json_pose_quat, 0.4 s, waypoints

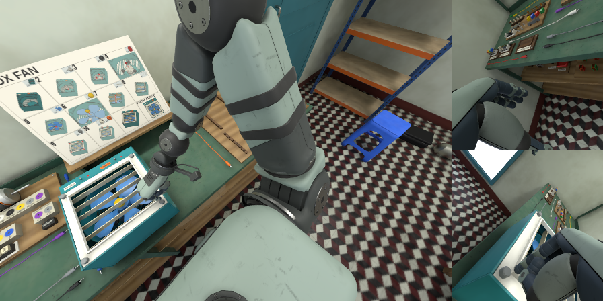R 340 -13 169, 2 10 -99, 9 99 10, 0, tips 17 37 67, 14 41 105, 5 36 63, -8 34 55. L 142 590 168, 0 0 -100, -63 -78 0, 81, tips 13 10 103, 18 -89 104, 3 -89 105, -11 -90 102. Base. Head -48 57. Camera 100 -49 640, 36 -40 -84, -74 -68 0
{"right": {"position": [0.340, -0.013, 0.169], "rotation": [0.005, 0.045, 0.998, 0.052], "gripper": 0.000, "thumb": [0.017, 0.037, 0.067], "index": [0.014, 0.041, 0.105], "middle": [0.005, 0.036, 0.063], "ring": [-0.008, 0.034, 0.055]}, "left": {"position": [0.142, 0.590, 0.168], "rotation": [0.001, 0.943, -0.333, 0.000], "gripper": 0.081, "thumb": [0.013, 0.010, 0.103], "index": [0.018, -0.089, 0.104], "middle": [0.003, -0.089, 0.105], "ring": [-0.011, -0.090, 0.102]}, "base": [0.000, 0.000, 0.000], "head": [-0.829, 0.998]}

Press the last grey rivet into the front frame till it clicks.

{"right": {"position": [0.339, -0.011, 0.161], "rotation": [0.004, 0.045, 0.998, 0.054], "thumb": [0.018, 0.037, 0.068], "middle": [0.005, 0.037, 0.063]}, "left": {"position": [0.141, 0.590, 0.168]}}
